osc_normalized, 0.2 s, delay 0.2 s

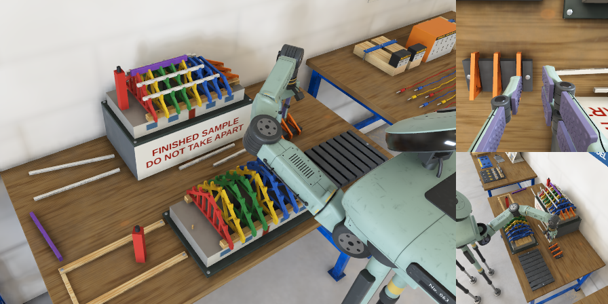R 770 -211 144, -1 0 -100, 1 100 0, 24. Base. Camera -60 701 1062, 57 -46 -68, -58 -81 7

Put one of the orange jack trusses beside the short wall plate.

[0.041, -0.031, -0.115, 0.010, 0.004, 0.001, 0.60, 0.000, 0.000, 0.000]
